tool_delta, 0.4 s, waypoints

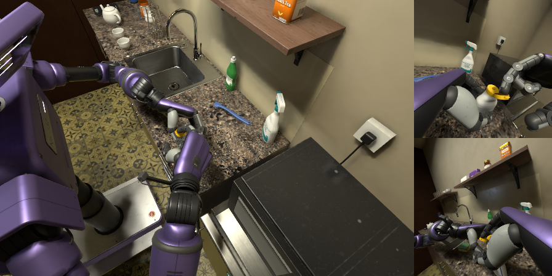R -130 707 500, -49 56 67, 64 -29 71, 32, tips 26 42 218, 26 124 220, 11 75 129, -17 71 115, -38 69 104. L -70 821 549, 24 59 -77, -96 1 -30, 38, tips 26 -47 217, 36 -111 219, 8 -112 219, -22 -110 213, -48 -112 191. Camera 938, 0 81 58, 100 0 0

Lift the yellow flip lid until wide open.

R513500480501500500504t500497500i500501500m500500500r500500501l500500499 L500500499500500500486t501466490i499519494m500510497r501504498l500500500
